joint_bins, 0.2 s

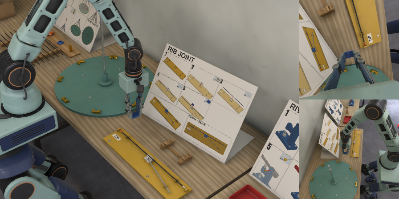R joints 11 32 -9 123 12 27 65, 407 -130 72, 0 1 -100, -100 9 0, 29. Torso joints 306. Base. Camera -413 -1257 1217, 49 62 -62, 78 -62 0

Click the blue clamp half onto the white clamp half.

132 127 113 129 141 130 152 0 128 128 128 128
